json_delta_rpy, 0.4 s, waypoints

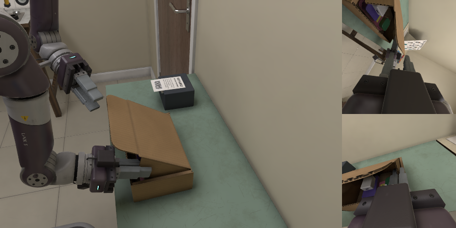R 449 -99 104, 95 -1 -30, -4 -100 -7, 7. L 353 59 207, 48 -76 -44, 37 -28 89, 30. Base. Camera 425 -486 596, 17 75 -64, 97 -23 -1

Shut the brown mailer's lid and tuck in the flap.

{"right": {"position": {"x": 0.5, "y": 0.2, "z": -0.5}, "rotation": {"roll": 0.1, "pitch": 0.0, "yaw": 0.0}, "grip": 0.00}, "left": {"position": {"x": 0.5, "y": -40.3, "z": 3.9}, "rotation": {"roll": -11.9, "pitch": 10.4, "yaw": 4.4}}, "base": {"forward": 0.1, "left": 0.0, "turn_left": 0.0}}
